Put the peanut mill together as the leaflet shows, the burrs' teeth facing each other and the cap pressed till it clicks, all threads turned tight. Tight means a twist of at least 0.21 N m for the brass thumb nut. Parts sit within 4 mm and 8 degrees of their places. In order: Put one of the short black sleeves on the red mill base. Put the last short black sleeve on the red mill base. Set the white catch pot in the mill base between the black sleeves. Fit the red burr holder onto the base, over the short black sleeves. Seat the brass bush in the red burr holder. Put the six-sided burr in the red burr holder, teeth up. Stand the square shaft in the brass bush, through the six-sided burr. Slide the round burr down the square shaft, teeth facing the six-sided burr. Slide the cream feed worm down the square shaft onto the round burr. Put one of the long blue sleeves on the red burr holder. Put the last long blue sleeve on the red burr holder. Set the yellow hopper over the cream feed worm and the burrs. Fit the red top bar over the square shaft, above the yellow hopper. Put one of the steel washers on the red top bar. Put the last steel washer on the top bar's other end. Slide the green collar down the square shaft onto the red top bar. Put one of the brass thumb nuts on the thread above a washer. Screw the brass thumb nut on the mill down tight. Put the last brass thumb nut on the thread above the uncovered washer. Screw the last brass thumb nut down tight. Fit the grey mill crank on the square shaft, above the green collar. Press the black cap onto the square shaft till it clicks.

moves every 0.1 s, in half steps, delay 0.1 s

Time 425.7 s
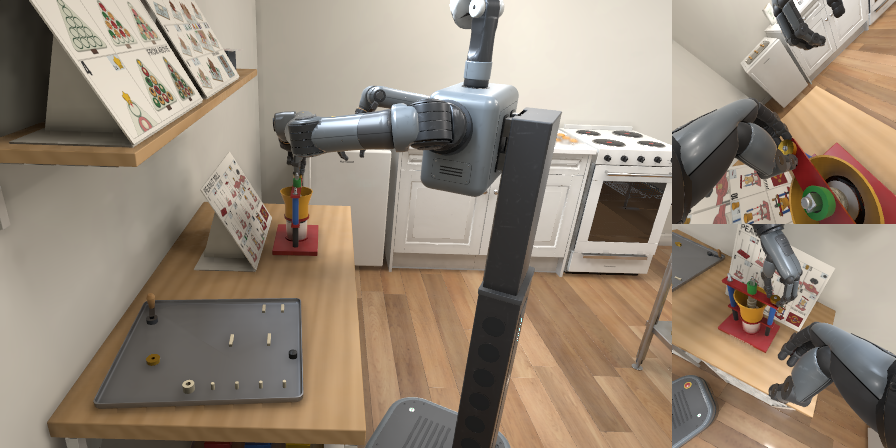C523 R521617678522594473402522497040t517518624i526575625m506575624r485575621e623577687 L473629653500600500477500403020t518473624i525435625m506437625r487459559e487570545

L502498499500576500500
L502498499500562500500t500484495i499511497r500499499
L502498499500542500500
L503498498500520500500
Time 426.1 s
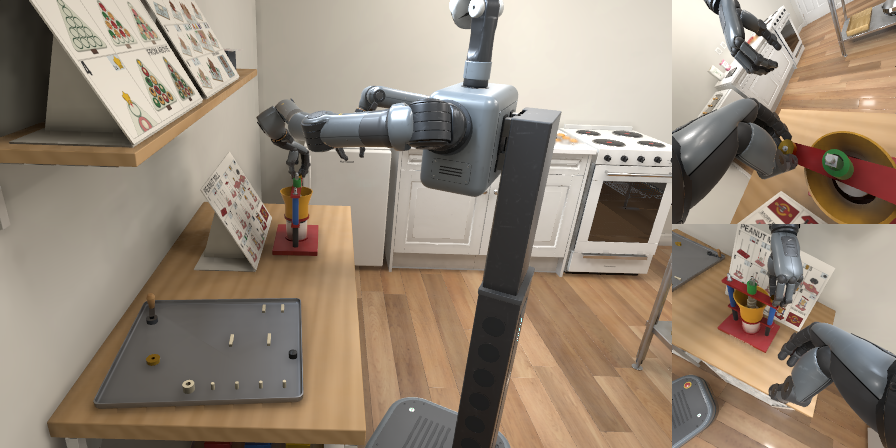C523 R520617678522594473402522497040t517518624i526575625m506575624r485575621e623577687 L473629653501600500428501430020t518473624i525435625m506438624r487458557e496570563

hold
L501498497
hold
L499498498500496500500t501490498i500505498m500505498
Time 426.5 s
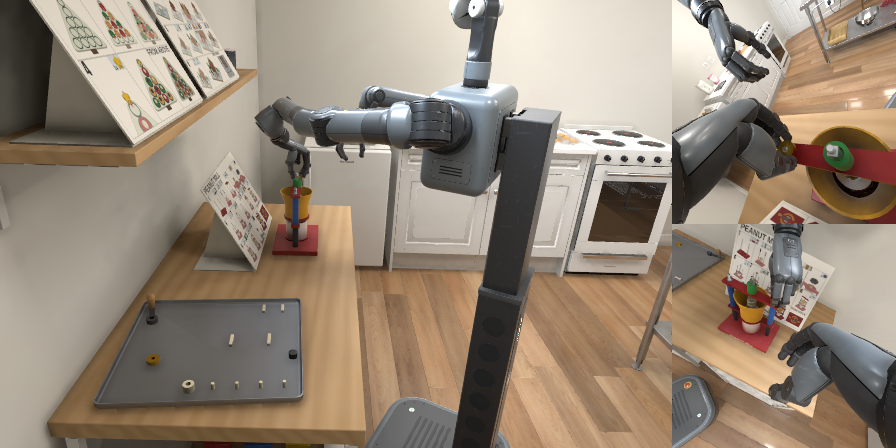C523 R520617678522594473402522497040t517518624i526575625m506575624r485575621e622577687 L473629653501600500422501437020t516474623i525437625m506438624r486458557e499568568

L499498498500486500500t500499500i500501500m500501500
L499498498498472501500t500501500i500499500m500499500
L499498498498452501500t500501500i500498500m500498500e456506424
L499500498500436500500t501502500i500498500m500498500
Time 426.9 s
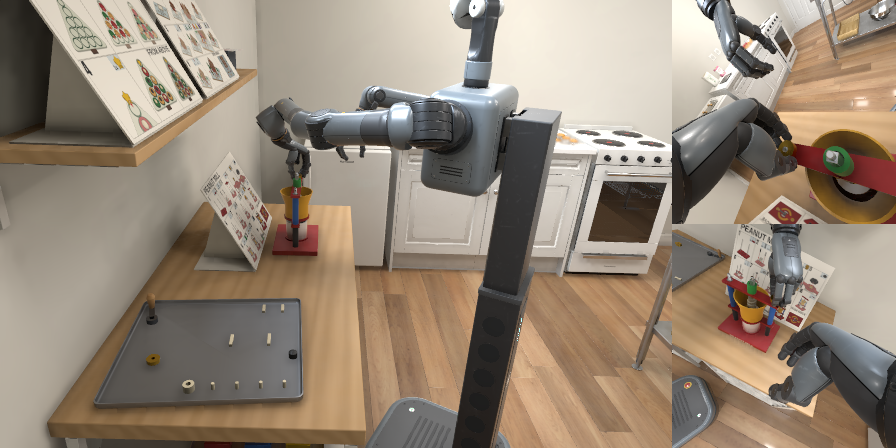C523 R521617679522594473402522497040t517518624i526575625m506575624r485575621e623577687 L473629653500600500430500429023t516476624i525435625m506437625r486458557e495570562

L499502498502426499500t501502500i500498500m500497500
L500502500502420499500i500498500
L502500499500418500500t500501500m500499499
L503500501500420500500t500499500e493520462
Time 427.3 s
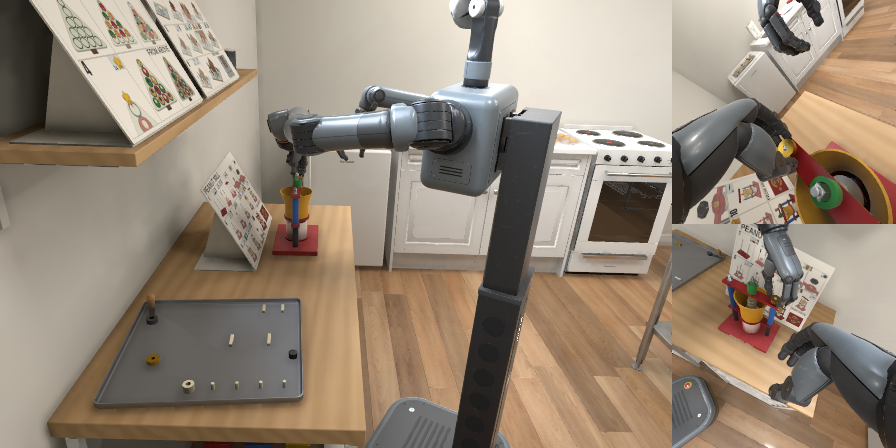C523 R520617678522594473402522497040t517518624i526575625m506575624r485575621e623577687 L472629653501600499476499403028t517478624i525433625m506433625r486458557e487569545

L501500502503418501500
L499502503501414502500m500501500
L498500501501410502500
L498500501501406502500
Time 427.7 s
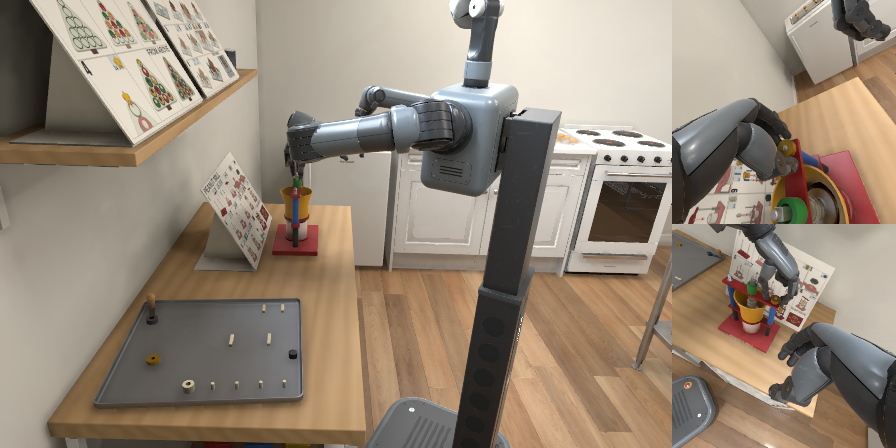C523 R520617678522594473402522497040t517518624i526575625m506575624r485575621e622577687 L473629653501600499539499408028t517477624i525432625m506433624r486458557e487573540

L498500501498402501500
L499500503498400501500i500499500m500499500r500500501
L498498501498408504500t500499500m500497500r500501505e536508574
L500498500497422502500
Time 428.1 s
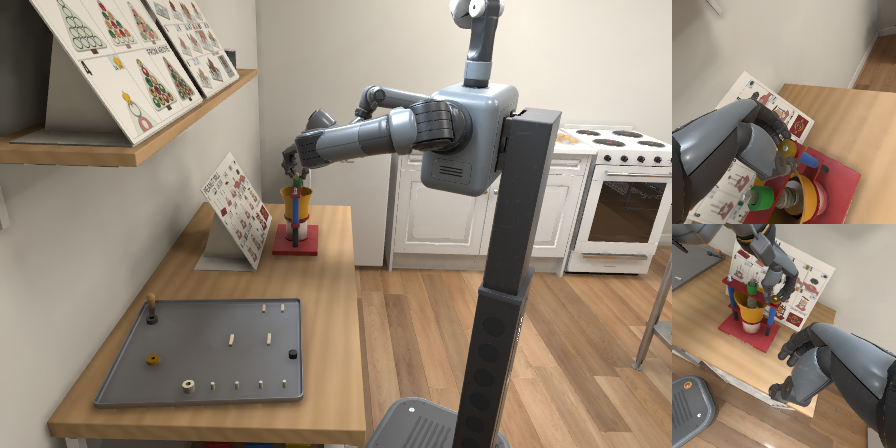C523 R521617678522594473402522497040t517518624i526575625m506575624r485575621e622577687 L472629653501600500591499458028t517477624i525432625m506434624r486458557e492579551

L499500498498444501500r500501505
L499500498498472501500r500501505
hold
Lr500501503
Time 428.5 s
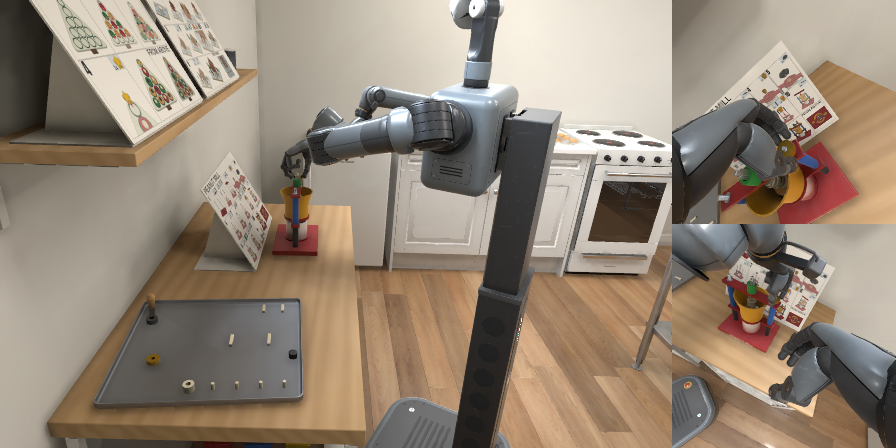C523 R521617679522594473402522497040t517518624i526575625m506575624r485575621e623577687 L472629654500600500600500499029t517477624i526431625m506431624r487459564e498579561

Lt500499500
Li500505500m500504501r500500501
L502500499498504501500
L502500499498508501500i499506500m500505500
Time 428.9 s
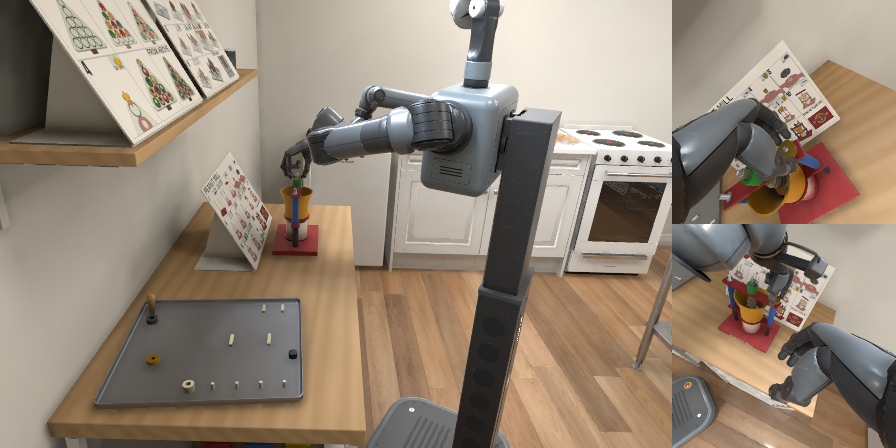C523 R521617678522594473402522497040t517518624i526575625m506575624r485575621e623577687 L472629653500600499600500499028t517477624i525432625m506432624r487460566e498579561

L500502500500514500500i500501500m500506500
L502502499500522500500m500506500
L502500499500534500500t500496499i500504499m500501499
L503500501502552499500t501490498i499507498m500502498r500500498e473492456
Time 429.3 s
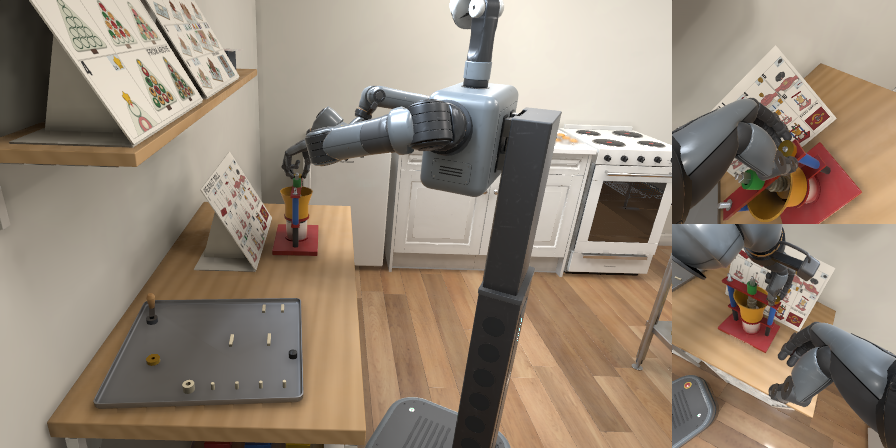C523 R520617678522594473402522497040t517518624i526575625m506575624r485575621e622577687 L472629653500600499599500488024t517476624i525435625m506437625r487460566e496579559

L503500501502576499500t501486497i499509498m500505497r500500497
L503500501500594500500
L502500499499600498500t501486496i499509497m500507497r500500497e471480438
L502500499501598497500t501484496i499510497r500500497
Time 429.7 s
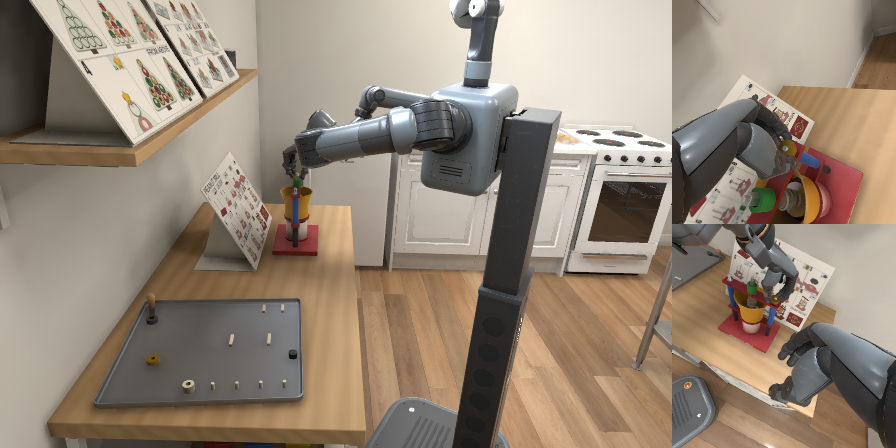C523 R520617678522594473402522497040t517518624i526575625m506575624r485575621e622577687 L472629653499600499579500438021t517474623i525435625m506437624r487460564e490578547

L503500498502592499500t502483495i499511496m500508496
L503500498502586499500i499511497m500508497r500500497e488462488
L502500499499582498500
L502498499499580498500r500499497
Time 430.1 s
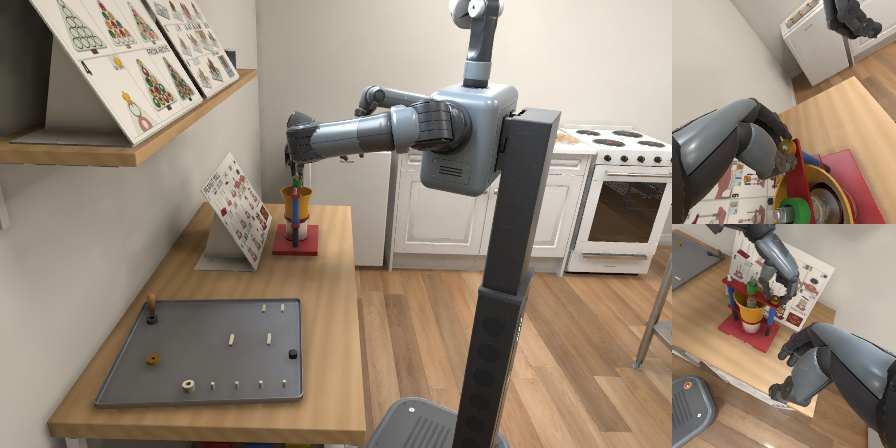C523 R520617678522594473402522497040t517518624i526575625m506575624r485575621e623577687 L472629653499600500519500402020t517473623i525436625m506437624r487460561e486571540

L502498499499580498500
L502500499499584498500
L502498499500586500500r500499498
L503498498500574500500
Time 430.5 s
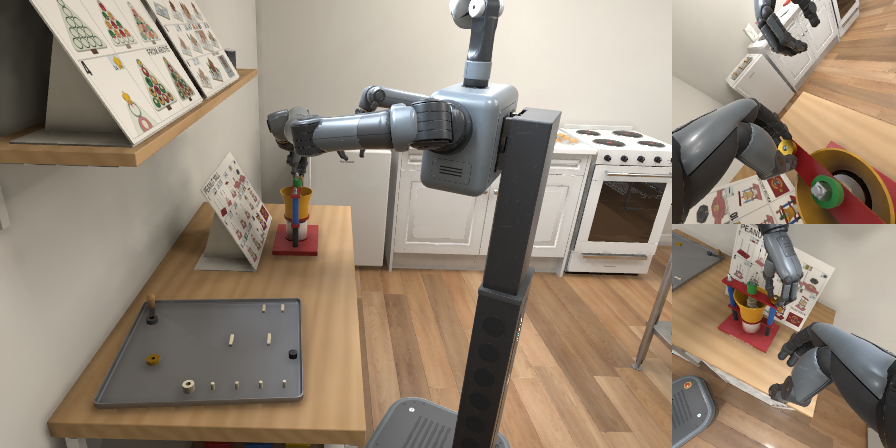C523 R521617678522594473402522497040t517518624i526575625m506575624r485575621e623577687 L472629653500600499459499409020t517473623i525435625m506437624r487459558e489570549

L502498499500558500500
L503498498500538500500
hold
hold
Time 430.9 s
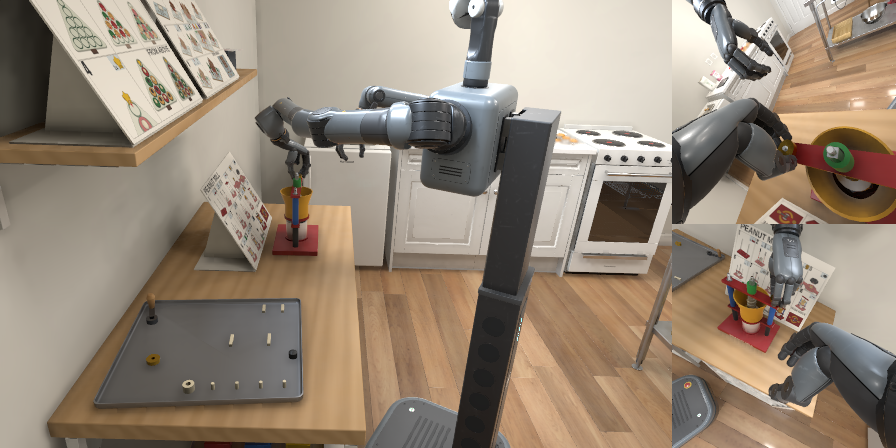C523 R520617679522594473402522497040t517518624i526575625m506575624r485575621e622577687 L473629653501600500423501436020t517474623i525436625m506438624r486458556e499568567

hold
L501498497500500500500
hold
hold
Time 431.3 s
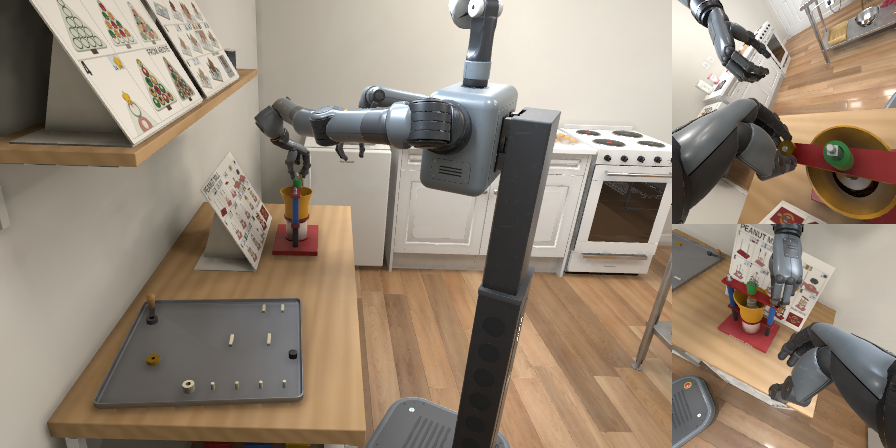C523 R520617678522594473402522497040t517518624i526575625m506575624r485575621e622577687 L473629653501600500422501437020t516474623i525437625m506438624r486458556e500568568

hold
L501498497499490503500t502486497i499507498m500505498
L501498497499478503500t501495499i500503499m500502499
L501498497499460503500t500501500i500499500m500499500
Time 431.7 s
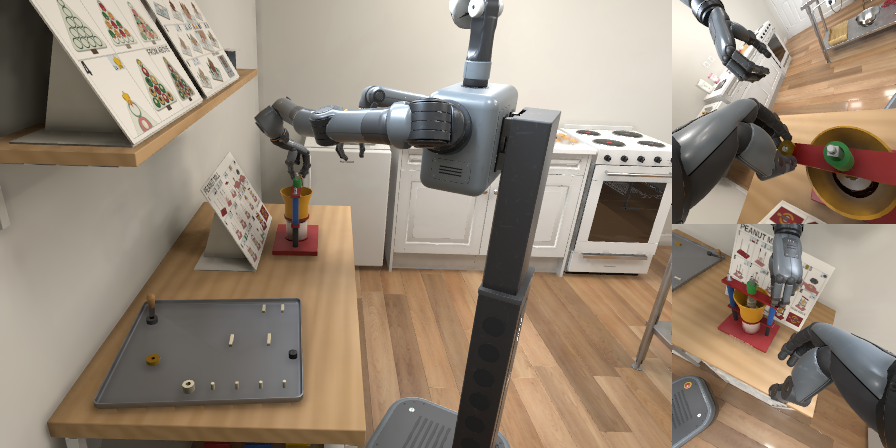C523 R520617679522594473402522497040t517518624i526575625m506575624r485575621e623577687 L473629653501600500424501435021t516474623i525436625m506438624r486458556e498568566

L499498498499440503500t501501500m500499500
L499500498501426502500t501502500i500498500m500498500
L499502498503420501500t501502500i500498500m500498500e465490423
L499502498502418499500t501502500i500497500m500498500
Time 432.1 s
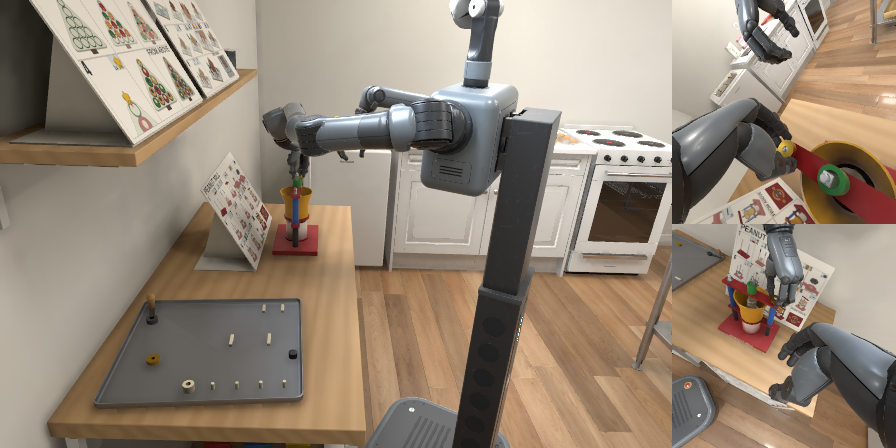C523 R521617678522594473402522497040t517518624i526575625m506575624r485575621e623577687 L473629653499600499456499410025t516477623i525435625m506436625r486458556e490571550

L502500499502418499500t500501500i500498500e488512453
L503500501503420501500t500499500m500499499e502548466
L500502500503414501500m500500499
L500500500501406502500r500500501
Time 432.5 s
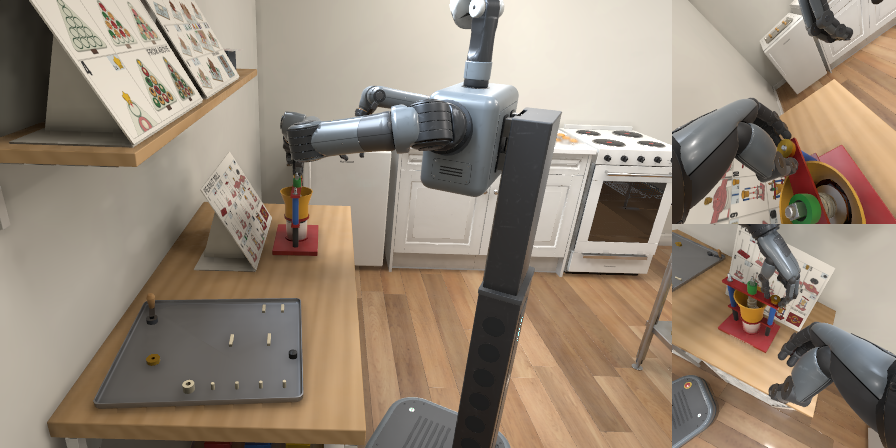C523 R521617678522594473402522497040t517518624i526575625m506575624r485575621e623577687 L473629653500600498515498401029t516478623i525432625m506433625r486458556e487574541

L501498502502404503500t500499500i500498500m500498500r500501505
L502500503502402503500r500502506
L499500503502400503500r500501505
L500498500501402502500r500501504
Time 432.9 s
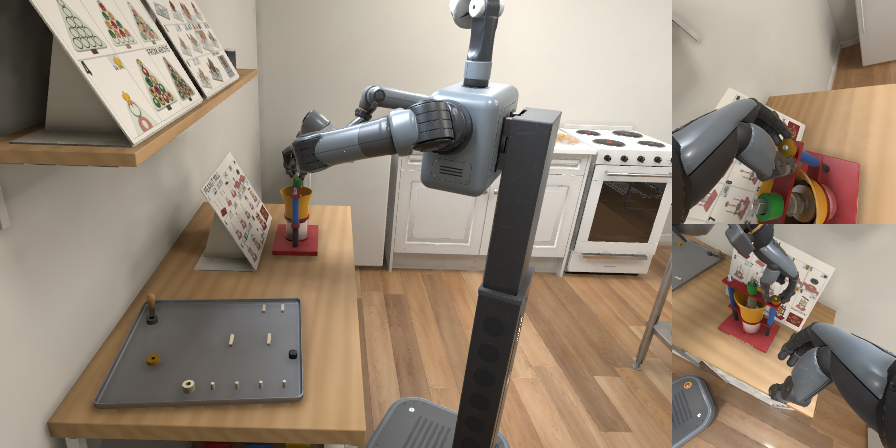C523 R521617678522594473402522497040t517518624i526575625m506575624r485575621e622577687 L472629653501600499577499436029t516477623i526431625m506432624r487459560e491580546

L500498500499418503500r500500503e536502567
L500498500499436503500t501499500e527488556
L500498500499464503500
L500498500r500500501
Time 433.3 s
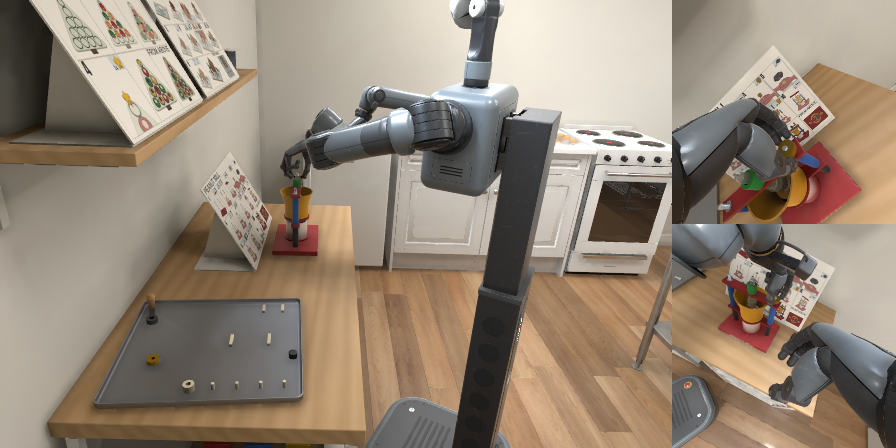C523 R521617678522594473402522497040t517518624i526575625m506575624r485575621e622577687 L472629653500600499600499494029t516477623i526430625m506431624r487460564e498581560

Lr500500501
L499500498501500502500r500500501
Lr500500501
hold
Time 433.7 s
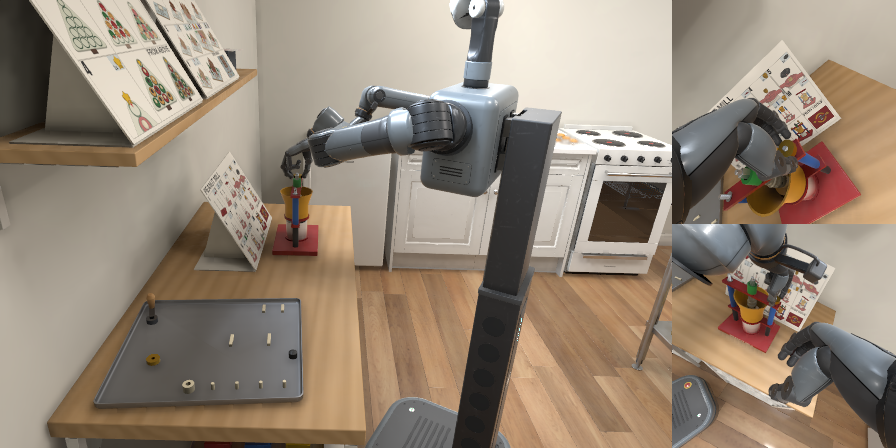C523 R521617678522594473402522497040t517518624i526575625m506575624r485575621e623577687 L472629653499600499600501499029t517476623i526430625m506431624r487460565e499581561

Lt500498500i500504499m500502500r500500501
L500498500502504499500t500496500i499506499m500504500
L500498500502506499500i499506500
L500498500502512499500t500501500m500504500
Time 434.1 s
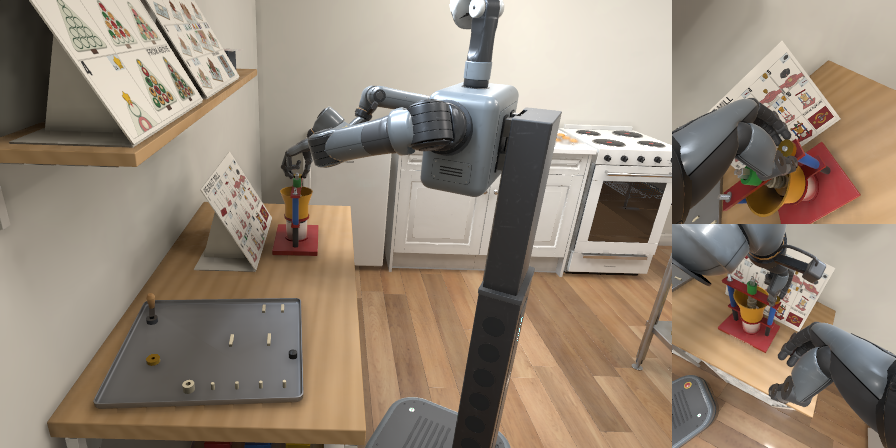C523 R521617678522594473402522497040t517518624i526575625m506575624r485575621e623577687 L472629654499600499600501497026t517475623i525433624m506433624r487460566e498581561

L500500500500518500500i500498500m500504500
L500500500500530500500t500493499i500502499m500502500r500500499
L501500502500544500500t501485496i500505498m500503498r500500497
L501500502500568500500t501485497i499506499m500503498e469490446
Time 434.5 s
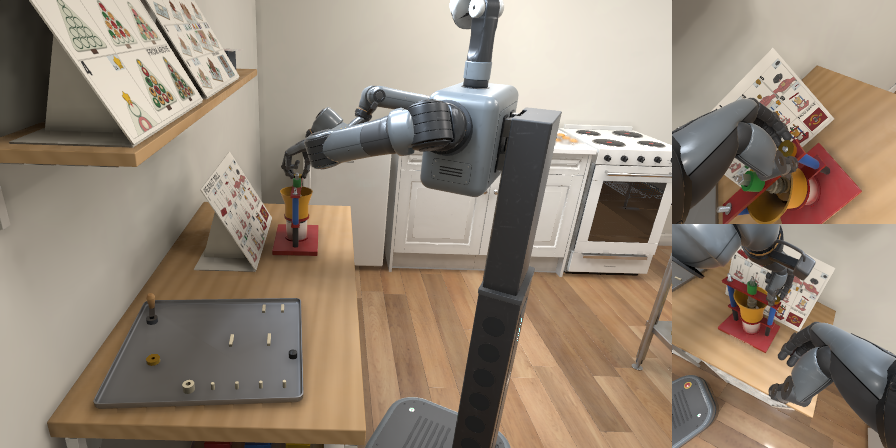C523 R521617678522594473402522497040t517518624i526575625m506575624r485575621e622577687 L472629654500600500599500483024t517476624i525434625m506436625r487460567e496581557

L500500500500590500500t500489497i500504499r500500497
L499500498501600497500t500488497i500504499m500505498r500500497
L499500498501602497500t500486497i500505499m500506498
L499500498502598499500t500485496i500506498m500507497r500500497e480470463
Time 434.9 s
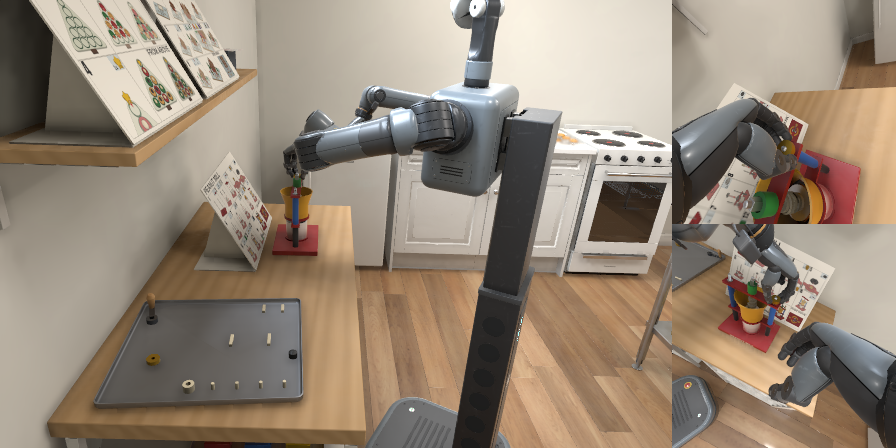C523 R521617678522594473402522497040t517518624i526575625m506575624r485575621e623577687 L473629654500600499570499428021t517473623i525436624m506435624r487459563e490579545

L500500500502592499500t501483495i499507498m500508497r500500497
L497500499502586499500
L497498499502582499500r500499497
L497500502500582500500
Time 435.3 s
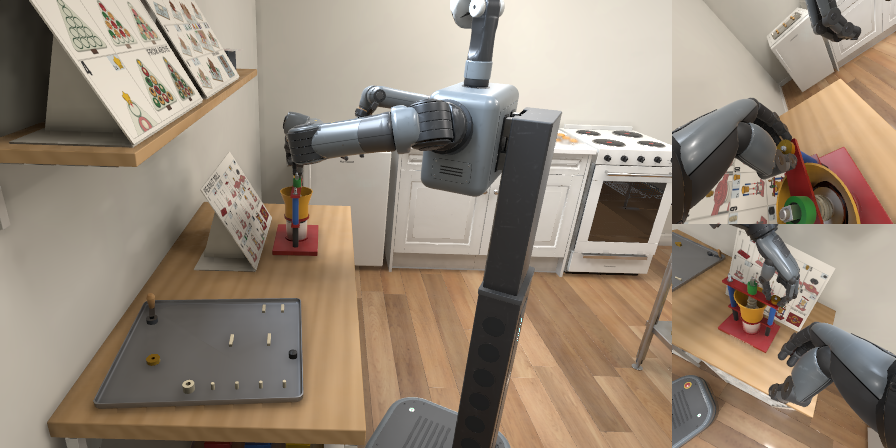C523 R521617678522594473402522497040t517518624i526575625m506575624r485575621e623577687 L473629653500600500507500400020t517472623i525436624m506435624r487459559e487573541

L497498502500586500500
L498498501501588497500t500484495r500499499
L499498503501576497500
L499498503500560500500
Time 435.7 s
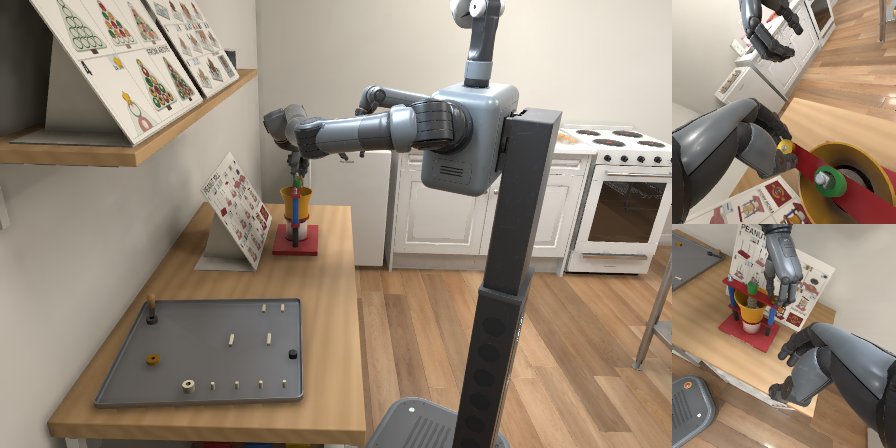C523 R521617678522594473402522497040t517518624i526575625m506575624r485575621e623577687 L473629653500600500446500416020t518472623i525436624m506435624r487458557e491572553

L501498502500540500500
L501498502499518498500
Lt498484496r500499500
hold
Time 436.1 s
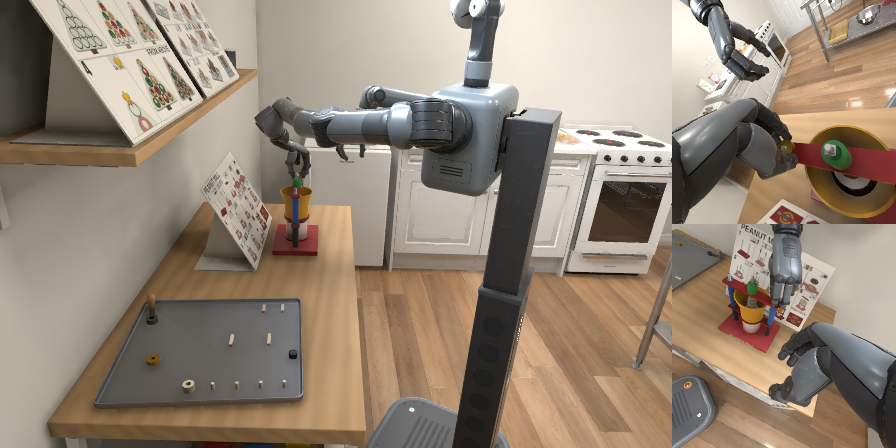C523 R521617678522594473402522497040t517518624i526575625m506575624r485575621e622577687 L473629653501600500422501437020t518472623i525436624m506435624r486458557e500568568

hold
L500500500
hold
hold
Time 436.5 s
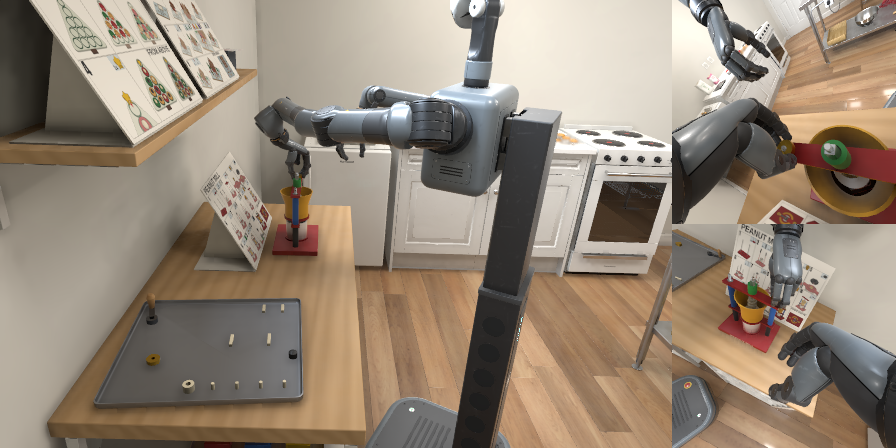C523 R521617678522594473402522497040t517518624i526575625m506575624r485575621e622577687 L473629653501600500422501437020t517472623i525436624m506435624r486457557e500568568

hold
L499500503500490500500t500490498i500505499m500505499
L500498504500478500500t500498500i500501500m500501500
L500498504500460500500t500501500i500499500m500499500
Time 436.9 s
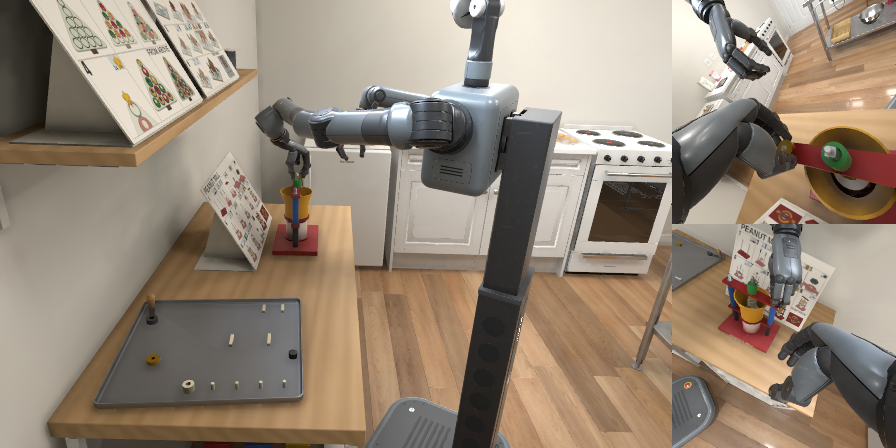C523 R521617678522594473402522497040t517518624i526575625m506575624r485575621e623577687 L473629653501600500426500433021t517473624i525436624m506435624r486457557e498569566

L499500506500442500500t500501500i500498500m500498500
L499500503500426500500t500501500i500497500m500498500
L500500500500418500500m500498500e467498419
L504502500502416499500
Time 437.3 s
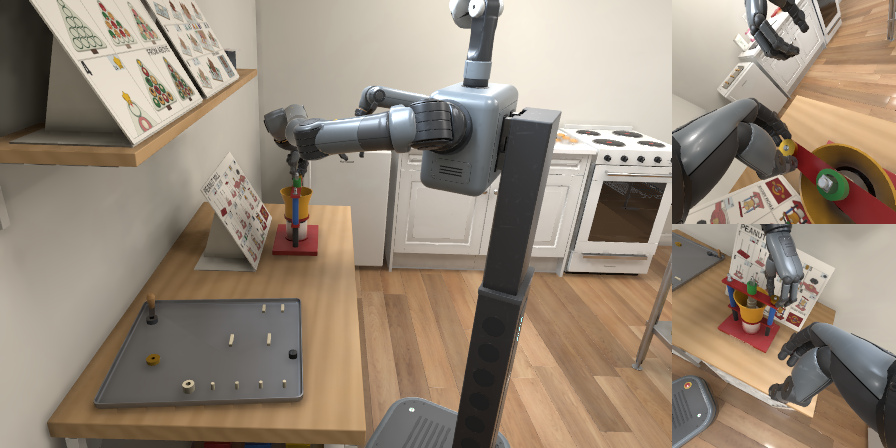C523 R520617678522594473402522497040t517518624i526575625m506575624r485575621e623577687 L472629654500600499464499407026t516476624i525433625m506433625r486457557e490573550

L504500500502418499500t501500499e489508455
L503500501502416499500
L499500503500410500500i500499500r500501501
L499502503500408500500m500499500r500501504
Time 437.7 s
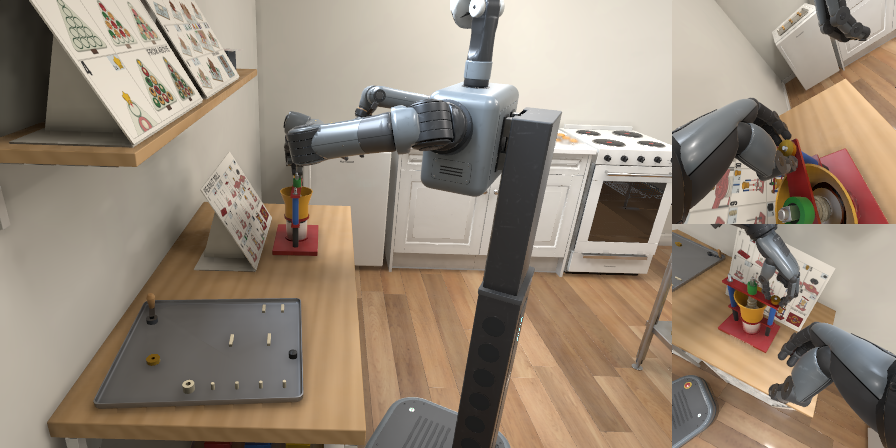C523 R521617678522594473402522497040t517518624i526575625m506575624r485575621e623577687 L473629653501600500527499404027t517475623i525433625m506432624r486457557e487574540

L498500504501404502500i500499500r500501505
L498500501499400503500r500501504
L498500501498400501500t500499500e531512570
L498500501498406501500r500501502
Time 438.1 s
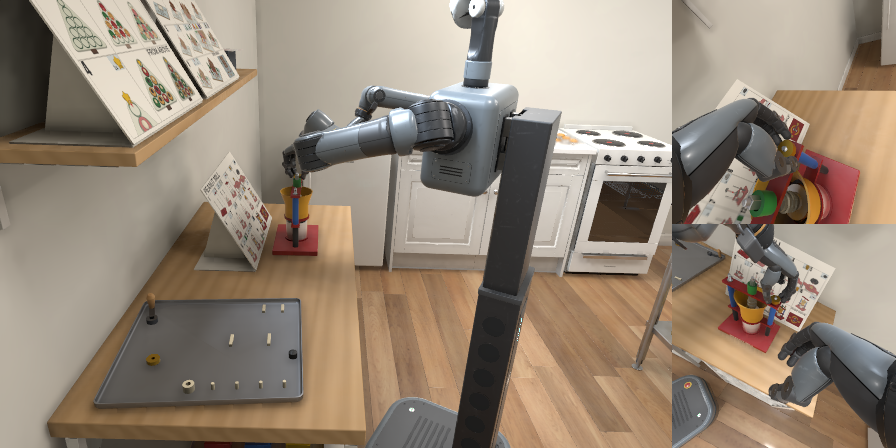C523 R520617678522594473402522497040t517518624i526575625m506575624r485575621e623577687 L473629654501600501585499447028t517476623i525432625m506431624r487458562e490580546

L497498499497420502500r500501503
L499500498497440502500
L499500498497470502500
L498500497498490501500
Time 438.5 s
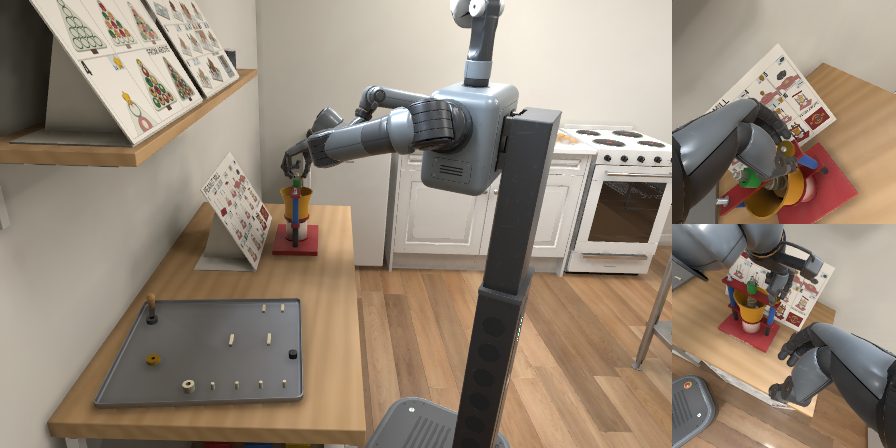C523 R521617679522594473402522497040t517518624i526575625m506575624r485575621e623577687 L472629654500600500600500497028t517476623i525431625m506431624r487459564e498581560

Lr500500501
hold
hold
L500500500498504501500t499501500i500501500m500501500r500500502
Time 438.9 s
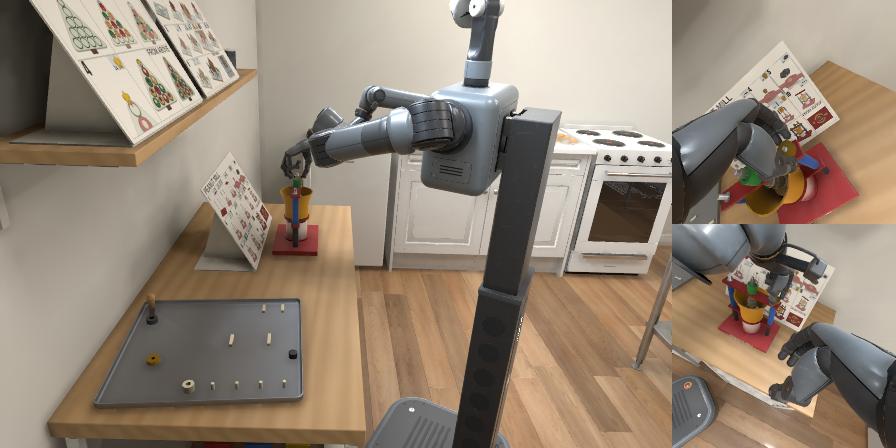C523 R521617678522594473402522497040t517518624i526575625m506575624r485575621e623577687 L472629654500600500600500499028t518476623i525431625m506431624r487459565e499581561

L500498500497506499500i500505500m500505500
L501498497499512498500
L501500497500518500500i500505500m500505500
L502500499500526500500i500505500m500505500
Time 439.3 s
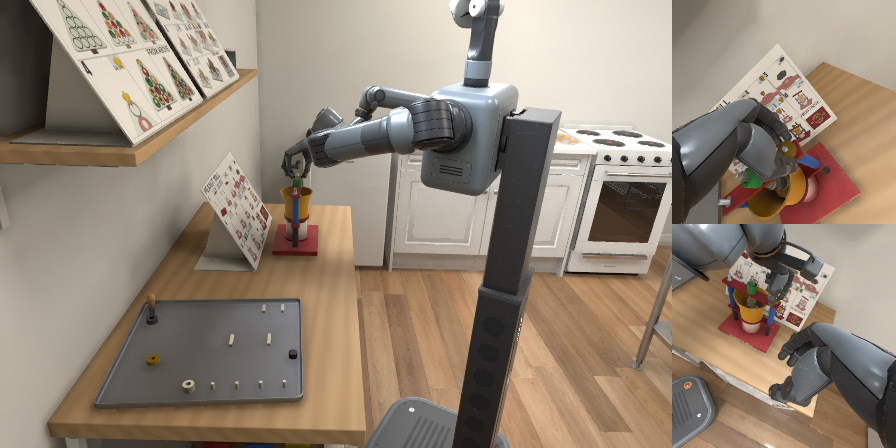C523 R521617678522594473402522497040t517518624i526575625m506575624r485575621e623577687 L472629654500600499600500491025t517477623i525435625m506435625r487459567e498581560

L500500500500532500500t500496499i500503499m500502499e480494472
L503500501500536500500t501484497i499507498m500506498r500500497
L503500501500536500500t502474493i499511496m500509496
L503500501502536499500t502478494m500508496r500500497
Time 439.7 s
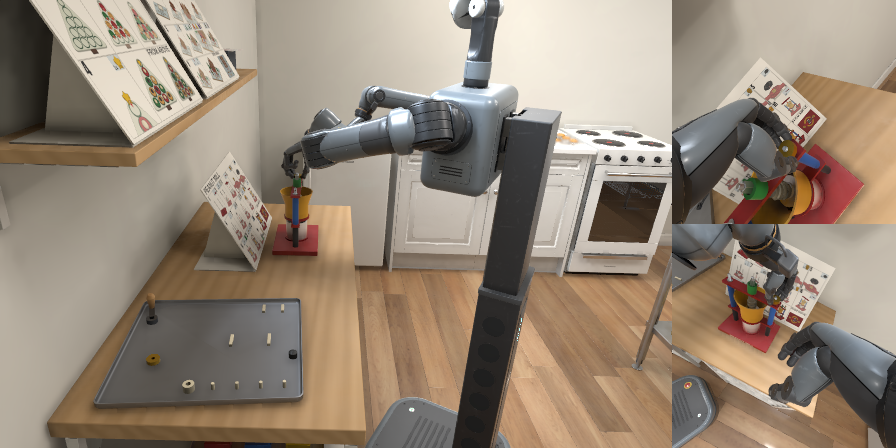C523 R520617678522594473402522497040t517518624i526575625m506575624r485575621e622577687 L472629654499600499595500467022t517475623i525436625m506437624r487459566e494580555

L500500500502536499500t502477494i499513496m500510496r500500497
L501500502500536500500r500500497
L501498502500534500500r500500497
L501500502501534497500t503478493r500500497e488488477
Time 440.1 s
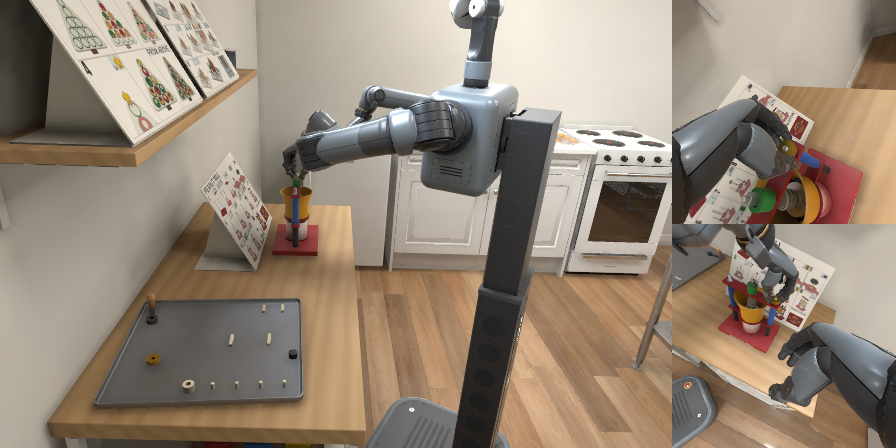C523 R520617678522594473402522497040t517518624i526575625m506575624r485575621e622577687 L472629653499600499582500443020t516474623i525436625m506438624r487459562e491580548

L501500502501536497500
L501500502500536500500r500499497
L501500502500536500500
L501500502500536500500
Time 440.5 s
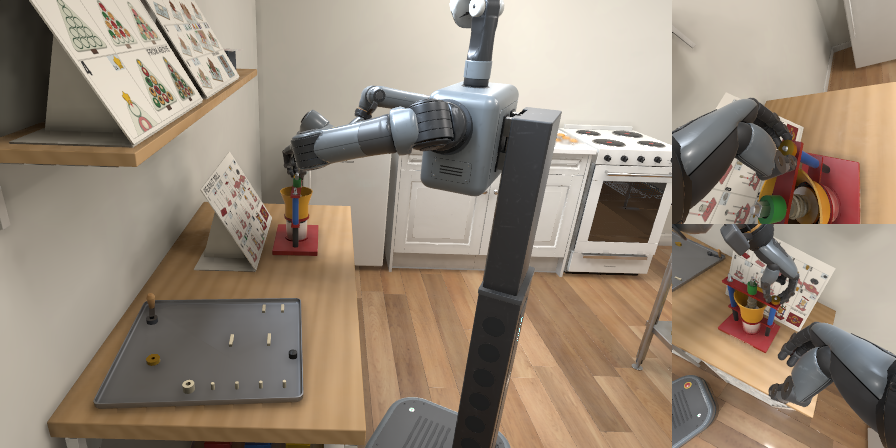C523 R520617678522594473402522497040t517518624i526575625m506575624r485575621e622577687 L472629654500600499564499423020t516474623i525437625m506438624r487459559e489578544

L503500501500536500500r500499498
L503500501502536499500
L503500501502536499500r500499499
L503500501500536500500
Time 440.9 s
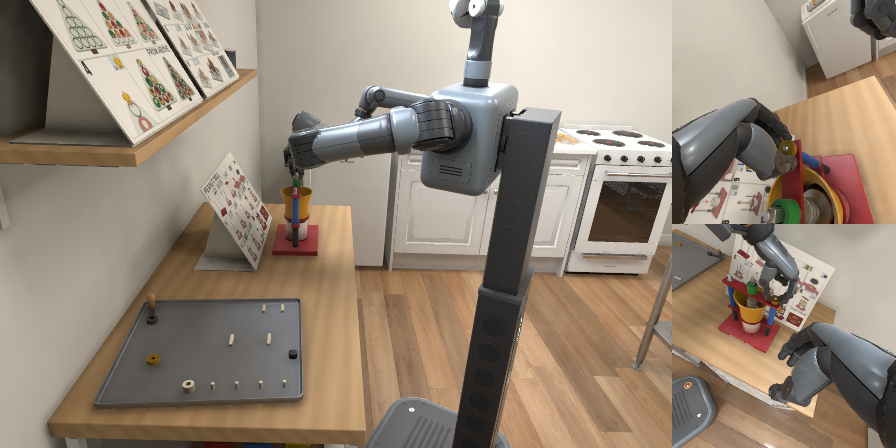C523 R520617678522594473402522497040t517518624i526575625m506575624r485575621e623577687 L472629654500600500540500408020t517474623i525436625m506438624r486458557e488576541

L503500501500536500500t503476493i499514496m500510496
L503500501499536498500t503478493m500509496
L503500501499534498500
L503500501500536500500t503475492i499515495m500511496
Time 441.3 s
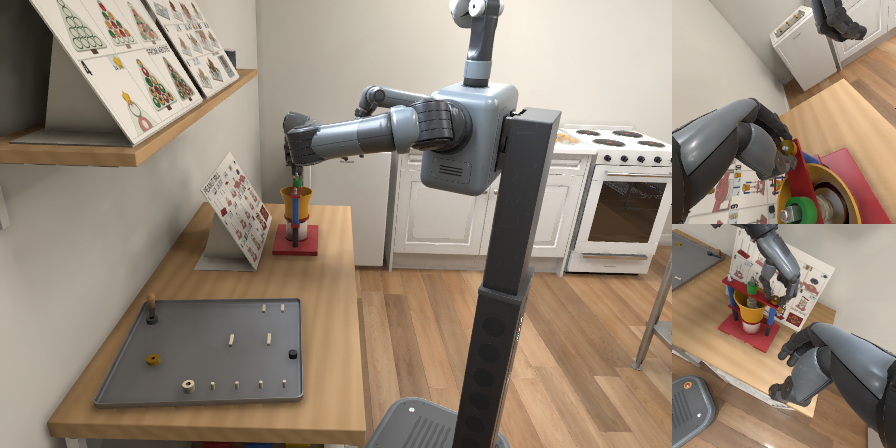C523 R520617678522594473402522497040t517518624i526575625m506575624r485575621e623577687 L472629654500600500510500401020t516474623i525437625m506438624r486457557e487573541

L503500501500536500500t504471490i499516494m500512495e500488512
L503500501500536500500t504468488i499518493m500513494
L503500501500536500500t504471490i499516494m500512495
L502500499500536500500t503478493i499513495m500508496
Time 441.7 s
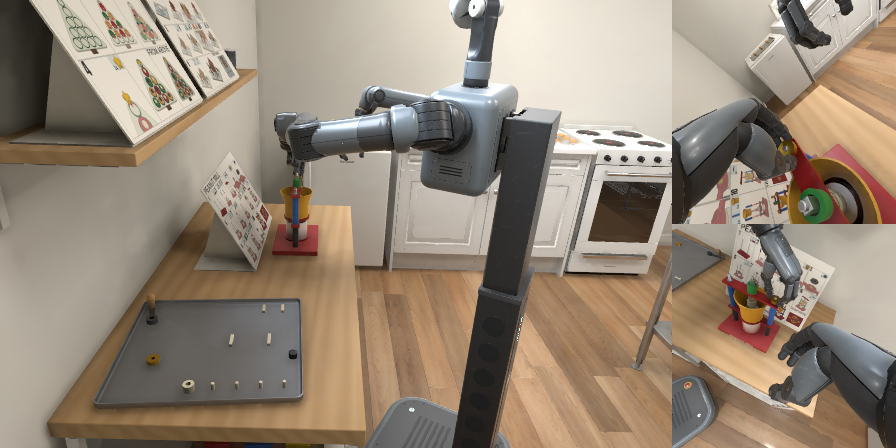C523 R520617678522594473402522497040t517518624i526575625m506575624r485575621e623577687 L472629654500600500486500401020t516474623i525437625m506439624r486457557e487572543

L502500499498536501500t504474492i499514495m500510496
L502500499498536501500t503476492m500509496
L503500498500536500500
L503500498499536498500t503477493i499513496m500508497
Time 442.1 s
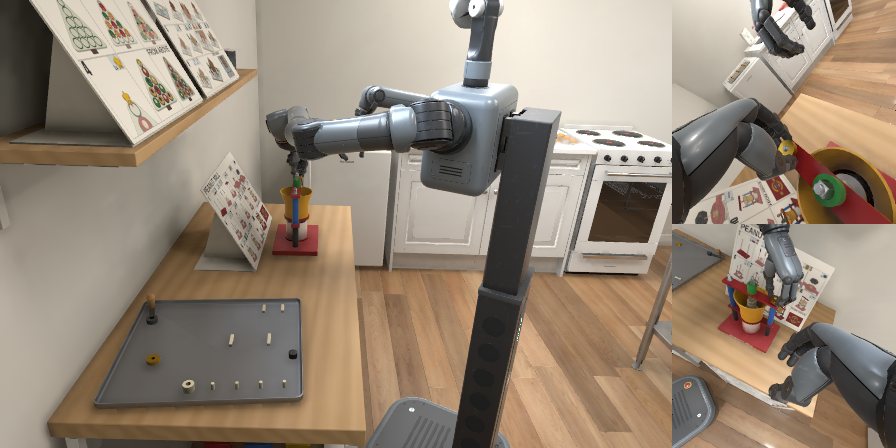C523 R520617678522594473402522497040t517518624i526575625m506575624r485575621e623577687 L473629654500600500460500409020t517474623i525437625m506439624r486457557e489572548

L502500499499536498500t503474492i499515495m500510496
L502500499500536500500t504471490i499516494m500511495
L502500499500536500500t504468488i499518493m500513494
L502498499498536501500
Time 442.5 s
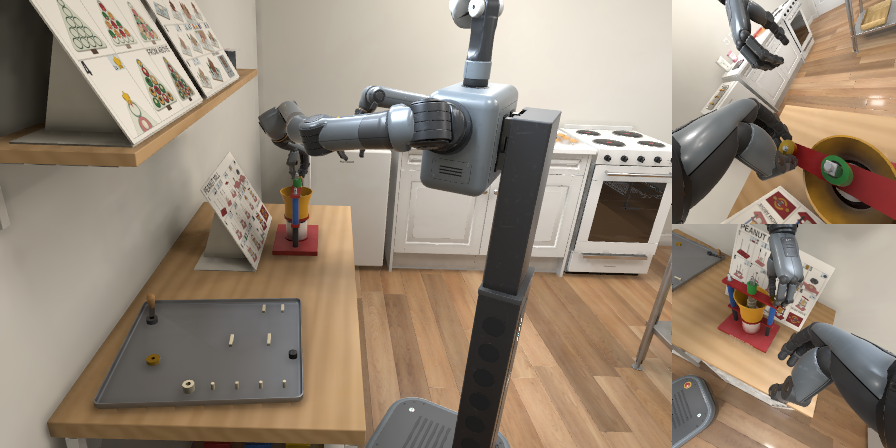C523 R520617678522594473402522497040t517518624i526575625m506575624r485575621e623577687 L473629653501600500436501423020t517474623i525437625m506439624r486457557e493572557

L502500499498534501500
L503500498500520500500
hold
hold
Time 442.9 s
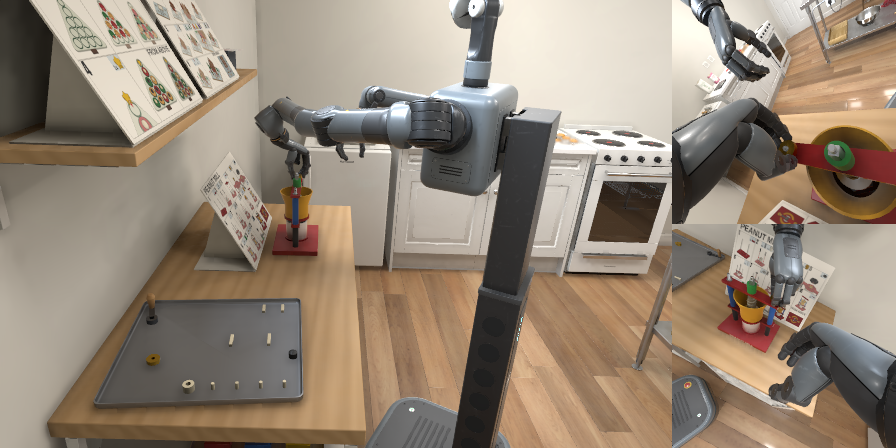C523 R520617679522594473402522497040t517518624i526575625m506575624r485575621e623577687 L473629654501600500423501437019t517474623i525437625m506440624r486457557e500568569

L501498497500500500500
hold
hold
hold
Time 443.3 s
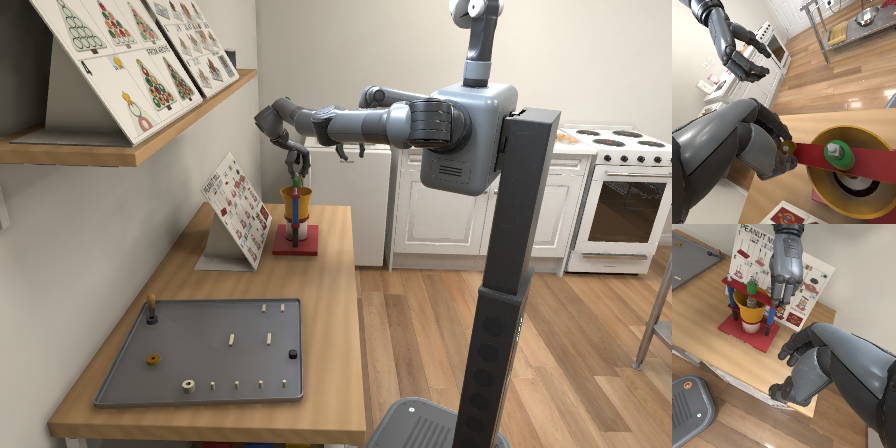C523 R520617678522594473402522497040t517518624i526575625m506575624r485575621e623577687 L473629654501600500422501437019t517474623i525437625m506439624r486457557e500568569

L501498497498490501500t503473491i499515495m500510496
L501500497498478501500t501488497i499506498m500504498
L501500497499460503500t500501500i500499500m500500499
L501500497498442501500m500499500
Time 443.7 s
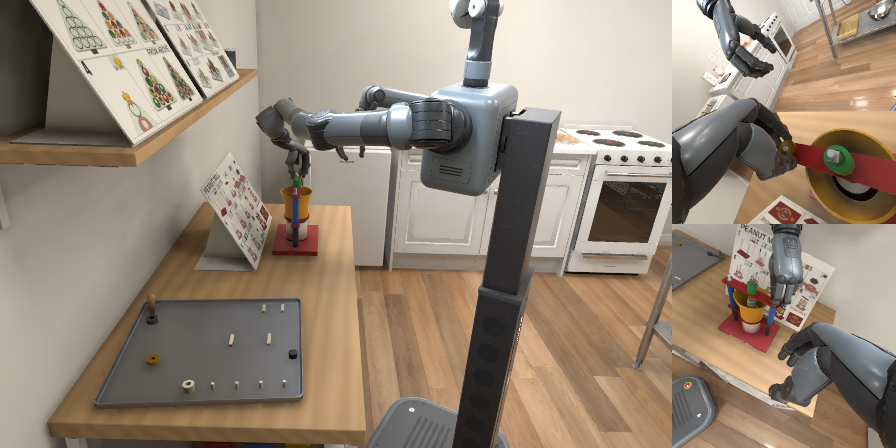C523 R520617678522594473402522497040t517518624i526575625m506575624r485575621e623577687 L473629654501600499430500429021t516475623i525437625m506439624r486457557e497570564

L499500498500426500500t501501500i500498500m500499500
L497500499501416502500t501501500i500498500m500499500e466502418
L499500498501414502500t501503500i500496500m500498500
L501500497503416501500i500496500m500498499e486508455
